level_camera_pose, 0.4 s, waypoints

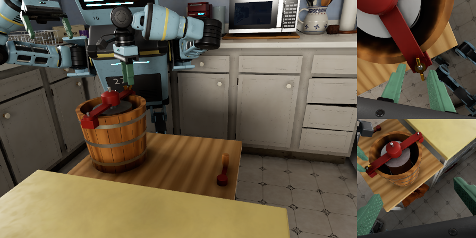R -423 63 892, 38 77 -51, -71 -11 -70, 110. L -188 229 888, -2 100 0, -52 -1 85, 34. Base. Camera 477, -2 40 92, 100 5 0
R394516473538577449429489430110 L453557472498600500448499585034 B500500500

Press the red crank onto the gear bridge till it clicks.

L469556460491599494434499575034
